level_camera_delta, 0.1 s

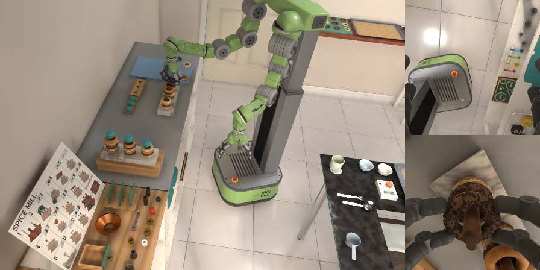R -105 1227 1712, 0 100 0, 81 0 -58, 41, tips 18 -30 131, 18 27 130, -18 26 130, -18 -27 130. L 247 1249 1166, 0 100 0, -100 0 -2, 126, tips 18 74 147, 18 -74 147, -18 -74 147, -18 74 147. Base. Camera 1311, 5 70 72, 100 -7 0

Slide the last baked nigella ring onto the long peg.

R500516500500500501485t500505498i500492498m500492497r500508497 L500500500 B500500500
